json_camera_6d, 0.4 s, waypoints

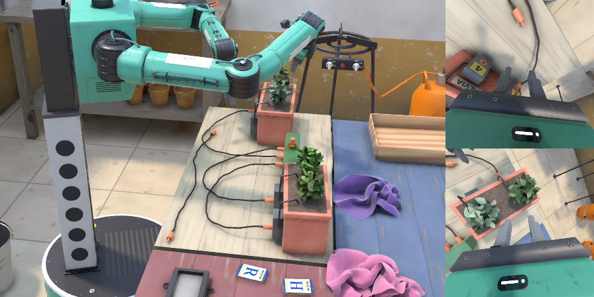R 263 -299 2120, -14 52 84, 48 -71 51, 34. L 28 -184 2238, 11 83 54, -47 -44 77, 34. Base. Camera 1066, 1 -87 -50
{"right": {"position": [0.263, -0.299, 2.120], "rotation": [-0.868, -0.474, 0.150, 0.478, -0.712, 0.514], "gripper": 0.034}, "left": {"position": [0.028, -0.184, 2.238], "rotation": [-0.877, 0.340, -0.338, -0.466, -0.436, 0.770], "gripper": 0.034}, "base": [0.000, 0.000, 0.000]}

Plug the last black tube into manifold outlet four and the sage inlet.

{"right": {"position": [0.179, -0.234, 2.010], "rotation": [-0.730, -0.585, 0.353, 0.679, -0.565, 0.468], "gripper": 0.034}, "left": {"position": [-0.019, -0.151, 2.207], "rotation": [-0.586, 0.508, -0.632, -0.807, -0.294, 0.512], "gripper": 0.034}, "base": [0.000, 0.000, 0.000]}
